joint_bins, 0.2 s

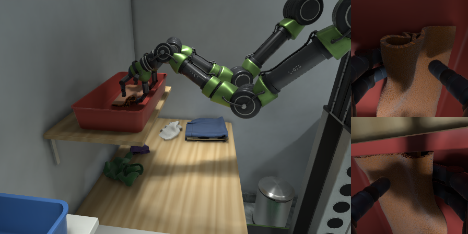R joints -11 33 89 -15 -60 -163, 772 -123 460, 39 0 -92, -92 9 -39, 44, tips 0 -31 146, 12 30 146, -12 30 147. L joints -18 36 84 -19 -60 -162, 773 45 460, 38 1 -92, 92 0 38, 44, tips 0 31 145, 12 -30 146, -12 -30 146. Torso joints 805. Base. Camera 461 937 806, 13 -89 -43, -99 -14 0

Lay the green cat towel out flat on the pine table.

128 128 129 128 127 128 85 128 130 128 128 127 128 128 127 128 128 128 129 128 127 128 88 128 127 128 128 129 128 128 128 128 128 128 128 128
